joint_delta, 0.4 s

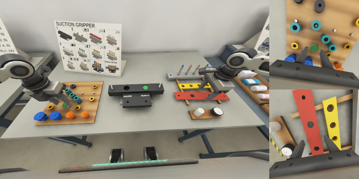R joints 99 79 -113 109 87 -76 -57, 375 -391 37, 0 0 -100, 100 -7 0, 66. L joints 100 78 -113 120 85 -78 41, 353 336 48, 0 0 -100, -1 -100 0, 41. Torso joints 388. Base. Head -3 52. Camera 115 -4 426, 61 -3 -79, -5 -100 0

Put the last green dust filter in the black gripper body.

L483494494496486519505500 B500500500 E500500
